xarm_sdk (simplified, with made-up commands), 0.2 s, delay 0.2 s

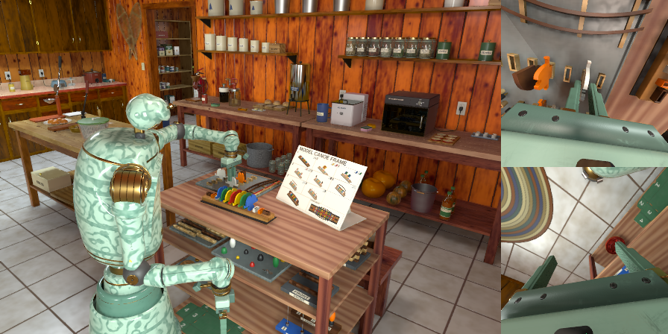R 372 -295 617, 0 0 -100, 0 100 0, 110. L 485 424 870, 0 0 -100, -74 -67 0, 16. Base. Camera 307 -1350 1569, 15 93 -34, 99 -15 0
right.set_servo_cartesian([371.8, -295.4, 617.4, -180.0, 0.0, 180.0])
right.set_gripper_position(850)
left.set_servo_cartesian([484.8, 423.9, 869.6, -179.9, 0.2, -47.8])
left.set_gripper_position(124)
base.move(0.0, 0.0, 0.0)

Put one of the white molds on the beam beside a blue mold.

left.set_servo_cartesian([485.3, 424.0, 869.1, -179.9, 0.2, -47.9])
left.set_gripper_position(0)
